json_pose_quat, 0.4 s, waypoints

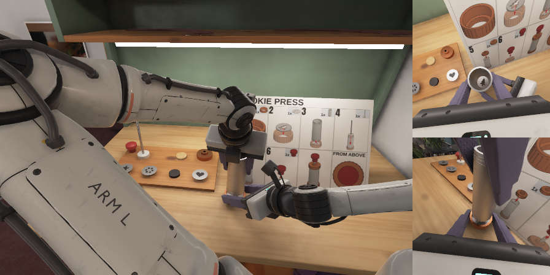R 450 312 21, 52 62 -58, 77 -64 0, 63. L 456 313 120, 47 -2 -88, -5 -100 0, 53. Base. Camera -8 272 492, 83 24 -51, 27 -96 -1
{"right": {"position": [0.450, 0.312, 0.021], "rotation": [0.193, -0.807, -0.377, -0.412], "gripper": 0.063}, "left": {"position": [0.456, 0.313, 0.120], "rotation": [0.004, 0.970, -0.023, 0.243], "gripper": 0.053}, "base": [0.000, 0.000, 0.000]}

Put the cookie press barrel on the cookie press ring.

{"right": {"position": [0.450, 0.313, 0.021], "rotation": [0.194, -0.806, -0.376, -0.413], "gripper": 0.053}, "left": {"position": [0.456, 0.313, 0.113], "gripper": 0.043}}
